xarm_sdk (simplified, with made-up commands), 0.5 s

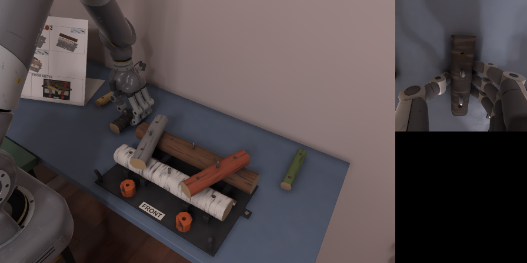R 583 163 26, 0 -4 -100, 3 -100 4, 38, tips 0 -31 176, 30 30 178, 0 30 178, -30 30 178. Base. Camera -12 -451 640, 67 39 -64, 53 -85 3
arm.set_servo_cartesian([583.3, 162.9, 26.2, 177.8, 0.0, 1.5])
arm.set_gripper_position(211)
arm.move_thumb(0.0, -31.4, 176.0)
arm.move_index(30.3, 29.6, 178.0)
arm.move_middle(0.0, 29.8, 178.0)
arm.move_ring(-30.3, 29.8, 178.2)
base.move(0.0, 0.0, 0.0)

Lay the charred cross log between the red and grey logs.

arm.set_servo_cartesian([583.0, 161.3, 40.5, 177.8, -0.1, 1.5])
arm.set_gripper_position(117)
arm.move_thumb(0.0, -9.8, 168.8)
arm.move_index(30.3, 17.5, 174.5)
arm.move_middle(0.0, 17.7, 174.8)
arm.move_ring(-30.3, 17.6, 175.1)
